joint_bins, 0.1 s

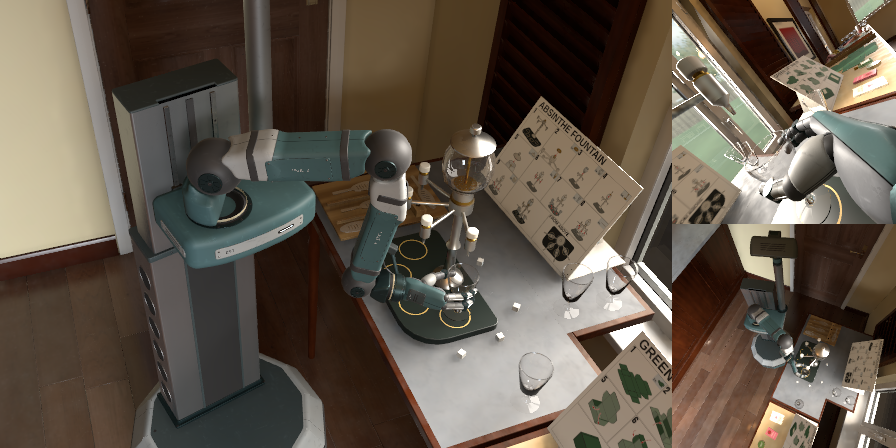R joints -51 73 118 -93 84, 367 439 132, 2 98 -18, 100 -2 0, 55, tips 16 10 124, 24 82 125, 6 79 125. Torso joints 706. Base. Camera 1185 -515 1415, -60 43 -67, 56 83 4

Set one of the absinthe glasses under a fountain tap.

128 128 128 130 126 108 128 128 128 128 128 128 128 128 128 128 128 128 128
